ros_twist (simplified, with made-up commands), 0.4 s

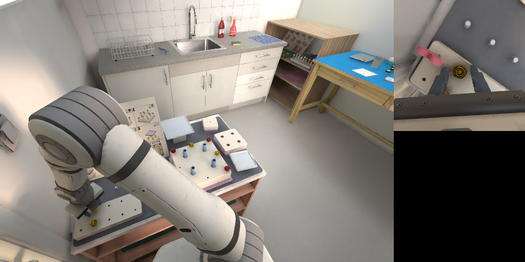R 409 407 54, 16 14 -98, 66 -75 0, 40. Base. Camera 1 121 744, 68 -26 -69, -36 -93 0

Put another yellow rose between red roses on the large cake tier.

twist: {linear: {x: 0.000, y: -0.002, z: -0.006}, angular: {x: 0.00, y: 0.00, z: 0.00}}
gripper: {position: 0.040}
cmd_vel: {linear: {x: 0.000, y: 0.000}, angular: {z: 0.000}}
